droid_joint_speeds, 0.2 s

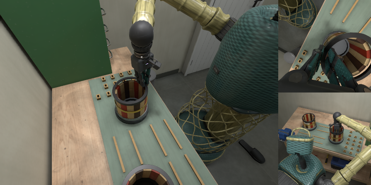R joints 115 19 78 104 115 85 -43, 630 98 200, -5 -4 -100, 84 54 -6, 16. Torso joints 590. Base. Camera 691 562 653, -6 -65 -76, -100 8 1

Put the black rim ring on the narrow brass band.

[-0.01, 0.00, -0.01, 0.02, -0.01, -0.02, 0.01, 1.00, 0.000, 0.000, 0.000, 0.00]
